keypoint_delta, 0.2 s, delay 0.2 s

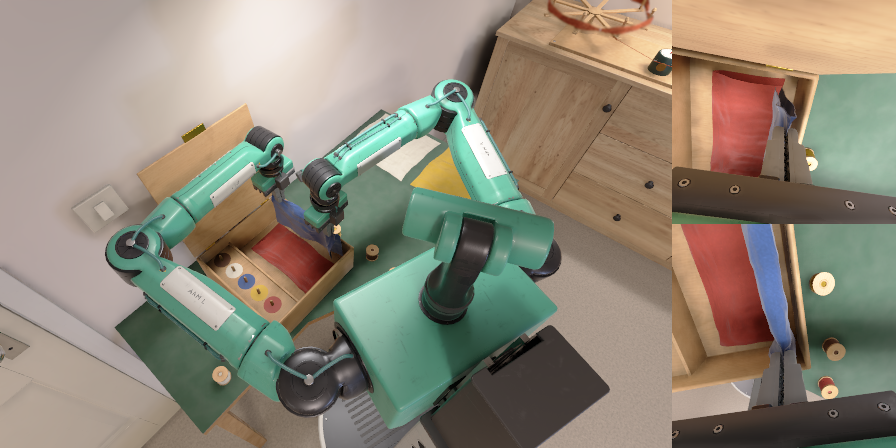R -35 839 572, 3 100 3, 65 -4 76, 2. L -177 848 694, 3 100 4, 65 -5 76, 2. Base. Camera 1019, -2 82 58, 100 2 0

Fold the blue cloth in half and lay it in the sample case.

R519503523498500495493502488 L519500520490501491496499498 B500500500
